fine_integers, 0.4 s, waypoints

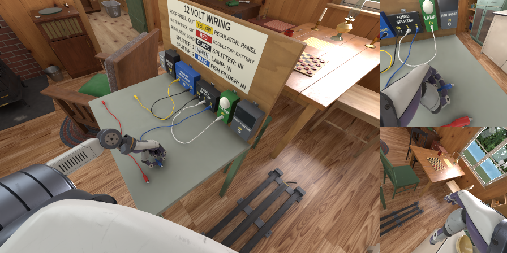R 430 -488 559, 0 0 -100, 100 0 0, 96, tips 15 -12 123, 21 106 124, 4 106 125, -13 107 122, -28 104 102. L 346 272 14, -21 -46 -86, -92 40 1, 1, tips 18 -33 107, 19 -54 109, 7 -45 64, -10 -41 57, -22 -41 51. Base. Head 24 50. Camera 121 32 620, 58 26 -77, 41 -91 0
42961,-48805,55932,-22220,-22200,19,9600,1494,-1204,12306,2111,10565,12424,395,10633,12532,-1254,10668,12163,-2814,10436,10223,34600,27202,1384,14632,-22305,3911,121,1785,-3334,10664,1858,-5439,10916,661,-4471,6353,-1013,-4140,5684,-2167,-4096,5119,0,0,0,4213,8772

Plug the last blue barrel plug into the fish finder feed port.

42849,-48857,55953,-22223,-22204,4,9600,1492,-1200,12307,2112,10562,12425,393,10631,12533,-1256,10666,12164,-2815,10434,10224,38147,22298,5280,18813,-19703,4807,0,1859,-3821,10286,2179,-4253,10136,661,-4550,6194,-983,-4270,5551,-2129,-4100,5091,-22,13,4,4349,8798
